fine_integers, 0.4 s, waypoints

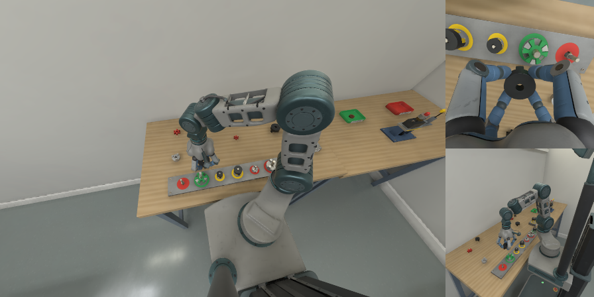R 344 161 105, 1 -1 -100, 61 80 0, 47, tips 0 -33 156, 33 0 156, 0 33 156, -33 0 156. Base. Head -12 56. Camera 9 148 686, 55 -12 -83, -21 -98 0
34412,16104,10527,10031,29683,-55,4730,0,-3309,15604,3325,0,15626,0,3321,15637,-3314,0,15631,0,0,0,-2150,9792

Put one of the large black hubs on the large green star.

29686,18757,9726,12190,28985,22,3288,0,-1970,15113,1185,0,14726,0,1178,14718,-1239,0,14750,0,1,1,-2119,9762
